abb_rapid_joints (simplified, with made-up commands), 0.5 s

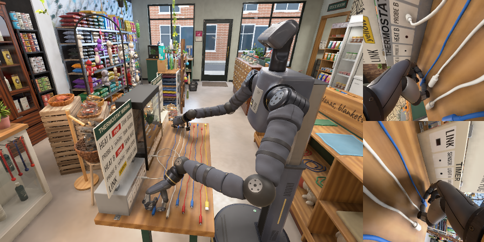R joints 19 37 -33 95 -8 -74 23, 557 -385 881, 1 -62 -78, 100 1 1, 7, tips 17 32 106, 18 63 108, 6 44 74, -10 40 66, -22 39 59. L joints 30 47 -52 94 0 -74 35, 558 395 881, 0 63 -78, -100 0 0, 7, tips 17 -31 106, 18 -63 107, 6 -43 74, -9 -40 66, -21 -39 60. Torso joints 798. Base. Camera 388 901 1526, 10 -91 -41, -99 -11 0
T_ROB_R: MoveAbsJ [19.2,37.3,-33.3,94.7,-7.9,-73.8,22.5], v10, fine, tool0;
T_ROB_R: g_MoveTo 6.9;
T_ROB_R: Set_thumb [17.3,31.5,106.2];
T_ROB_R: Set_index [17.7,63.1,107.7];
T_ROB_R: Set_middle [5.8,43.8,74.3];
T_ROB_R: Set_ring [-9.8,40.1,65.8];
T_ROB_R: Set_little [-21.6,39.2,59.3];
T_ROB_L: MoveAbsJ [30.4,46.7,-52.5,93.8,0.0,-74.0,35.3], v10, fine, tool0;
T_ROB_L: g_MoveTo 6.8;
T_ROB_L: Set_thumb [17.1,-31.4,106.1];
T_ROB_L: Set_index [17.8,-62.9,107.5];
T_ROB_L: Set_middle [6.4,-43.3,73.8];
T_ROB_L: Set_ring [-9.5,-40.4,65.7];
T_ROB_L: Set_little [-21.0,-39.0,59.6];
Set_torso [798.5];
Set_base [0.0,0.0,0.0];

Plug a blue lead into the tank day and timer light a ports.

T_ROB_R: MoveAbsJ [19.6,37.4,-33.1,95.8,-7.3,-75.1,21.8], v20, fine, tool0;
T_ROB_R: g_MoveTo 3.3;
T_ROB_R: Set_thumb [17.3,31.4,106.3];
T_ROB_R: Set_index [18.0,59.2,107.9];
T_ROB_R: Set_middle [5.7,44.0,74.5];
T_ROB_R: Set_ring [-9.8,40.0,65.8];
T_ROB_R: Set_little [-20.8,39.2,58.6];
T_ROB_L: MoveAbsJ [30.6,46.9,-52.3,95.3,0.6,-75.4,34.9], v20, fine, tool0;
T_ROB_L: g_MoveTo 1.2;
T_ROB_L: Set_thumb [18.1,-34.3,105.2];
T_ROB_L: Set_index [19.1,-57.0,106.6];
T_ROB_L: Set_middle [6.4,-43.7,73.7];
T_ROB_L: Set_ring [-9.6,-40.2,65.4];
T_ROB_L: Set_little [-20.7,-38.9,59.6];
Set_base [0.3,0.0,0.0];
